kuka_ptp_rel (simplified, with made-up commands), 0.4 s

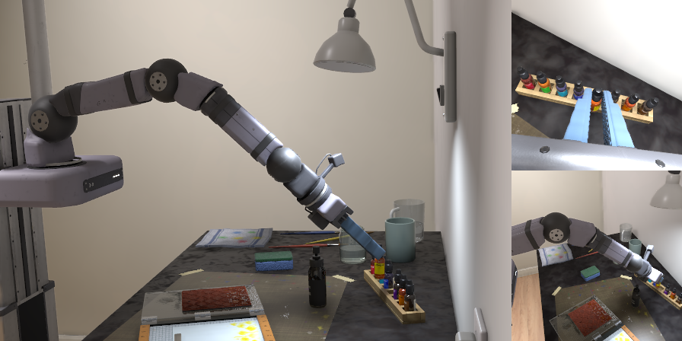R joints 3 69 64 70 21 88, 766 62 115, 62 31 -72, 46 -89 1, 16. Torso joints 860. Camera 958 -1410 524, -29 95 -15, 96 28 -5

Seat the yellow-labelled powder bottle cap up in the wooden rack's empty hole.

PTP_REL {A1 0.07, A2 0.26, A3 -0.10, A4 2.08, A5 -0.22, A6 -1.38}
GRIP(11.9)
